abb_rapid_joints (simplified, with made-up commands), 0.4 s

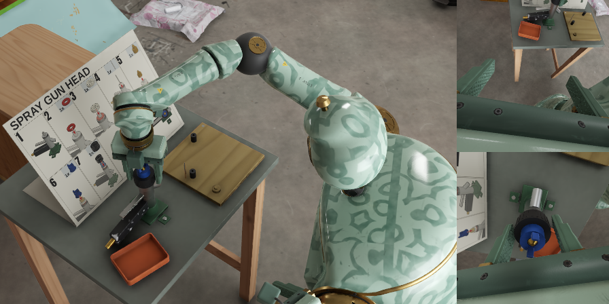R joints 134 13 -112 73 -92 101 106, 603 -64 137, 0 0 -100, -99 -11 0, 56. L joints 77 79 31 142 -88 127 -4, 276 272 317, 61 -45 -65, -59 -80 -1, 110. Torso joints 158. Base. Camera 213 651 1125, 17 -64 -75, -96 -27 1
T_ROB_R: MoveAbsJ [134.4,12.6,-111.9,73.1,-91.6,100.8,106.5], v10, fine, tool0;
T_ROB_R: g_MoveTo 56.5;
T_ROB_L: MoveAbsJ [77.3,79.2,31.0,142.0,-88.4,127.3,-4.1], v10, fine, tool0;
T_ROB_L: g_MoveTo 110.0;
Set_torso [158.0];
Set_base [0.0,0.0,0.0];

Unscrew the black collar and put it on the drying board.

T_ROB_R: MoveAbsJ [134.5,12.6,-111.9,73.3,-91.6,100.8,105.5], v10, fine, tool0;
T_ROB_R: g_MoveTo 34.5;
Set_base [0.1,0.2,0.0];
